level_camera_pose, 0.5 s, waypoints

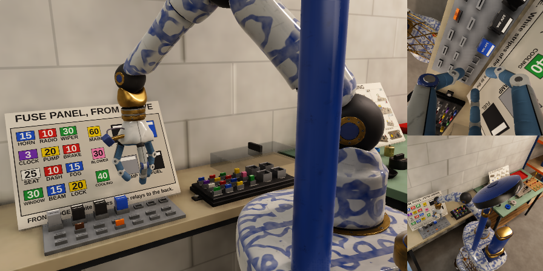R -176 278 771, 1 100 0, -47 0 88, 43, tips 0 -30 147, 26 14 147, -26 15 147. Base. Camera 376, -1 22 97, 100 3 0
R456570443501600500453500588043t500500500i500500500m500500500 B500500500

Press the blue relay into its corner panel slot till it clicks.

R445575435500600500453500588044
